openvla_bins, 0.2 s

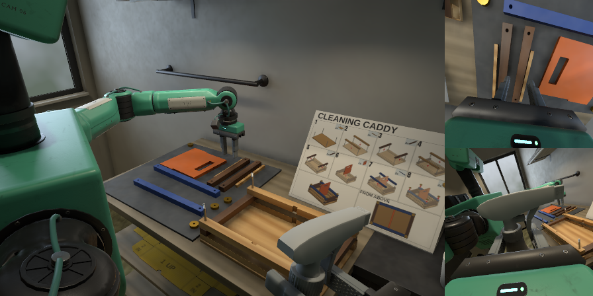R 82 141 344, -58 -30 76, 81 -12 58, 51. L 28 19 1147, 6 91 40, -77 -22 60, 39. Base. Camera 585, -5 -91 -41

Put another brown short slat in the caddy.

128 128 128 128 128 128 107 128 137 133 128 128 128 81 128 128 128
